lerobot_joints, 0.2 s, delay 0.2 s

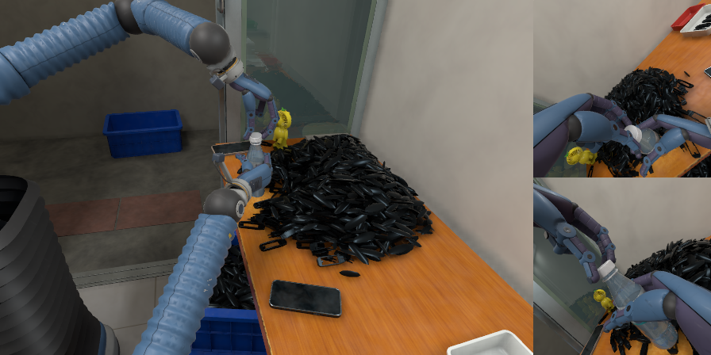R joints 61 34 -54 110 47 -23 100, 759 83 167, -3 100 -8, 100 3 3, 22, tips 14 22 147, 22 63 140, 6 54 142, -11 63 137. L joints 124 34 -99 106 73 -77 75, 770 46 254, 1 0 -100, -100 1 -1, 27, tips 16 -22 145, 24 -65 142, 6 -63 142, -9 -35 58. Torso joints 193. Camera 596 -706 617, 23 81 -54, 97 -24 5
{"right_j1.pos": 61.4, "right_j2.pos": 34.1, "right_j3.pos": -53.8, "right_j4.pos": 110.0, "right_j5.pos": 46.7, "right_j6.pos": -22.6, "right_j7.pos": 99.7, "right_grip.pos": 19, "right_thumb_x.pos": 14.0, "right_thumb_y.pos": 21.6, "right_thumb_z.pos": 146.6, "right_index_x.pos": 22.0, "right_index_y.pos": 62.8, "right_index_z.pos": 140.4, "right_middle_x.pos": 5.8, "right_middle_y.pos": 54.4, "right_middle_z.pos": 142.1, "right_ring_x.pos": -10.8, "right_ring_y.pos": 63.3, "right_ring_z.pos": 137.3, "left_j1.pos": 124.0, "left_j2.pos": 33.5, "left_j3.pos": -98.7, "left_j4.pos": 106.1, "left_j5.pos": 72.9, "left_j6.pos": -76.9, "left_j7.pos": 74.8, "left_grip.pos": 23, "left_thumb_x.pos": 16.2, "left_thumb_y.pos": -22.5, "left_thumb_z.pos": 144.8, "left_index_x.pos": 24.1, "left_index_y.pos": -65.5, "left_index_z.pos": 142.0, "left_middle_x.pos": 6.0, "left_middle_y.pos": -63.3, "left_middle_z.pos": 142.2, "left_ring_x.pos": -8.7, "left_ring_y.pos": -35.4, "left_ring_z.pos": 57.5, "t1.pos": 192.7}

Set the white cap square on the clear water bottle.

{"right_j1.pos": 61.6, "right_j2.pos": 34.1, "right_j3.pos": -53.9, "right_j4.pos": 110.1, "right_j5.pos": 46.7, "right_j6.pos": -22.9, "right_j7.pos": 99.7, "right_grip.pos": 6, "right_thumb_x.pos": 15.9, "right_thumb_y.pos": 42.1, "right_thumb_z.pos": 145.2, "right_index_x.pos": 21.2, "right_index_y.pos": 51.4, "right_index_z.pos": 137.5, "right_middle_x.pos": 4.8, "right_middle_y.pos": 49.4, "right_middle_z.pos": 140.1, "right_ring_x.pos": -9.8, "right_ring_y.pos": 58.2, "right_ring_z.pos": 136.3, "left_j1.pos": 117.6, "left_j2.pos": 38.7, "left_j3.pos": -91.9, "left_j4.pos": 103.7, "left_j5.pos": 85.7, "left_j6.pos": -61.0, "left_j7.pos": 30.2, "left_grip.pos": 10, "left_thumb_x.pos": 17.5, "left_thumb_y.pos": -42.9, "left_thumb_z.pos": 144.1, "left_index_x.pos": 22.3, "left_index_y.pos": -54.9, "left_index_z.pos": 138.7, "left_middle_x.pos": 6.0, "left_middle_y.pos": -54.2, "left_middle_z.pos": 139.0, "left_ring_x.pos": -8.7, "left_ring_y.pos": -34.5, "left_ring_z.pos": 58.0, "t1.pos": 192.8}
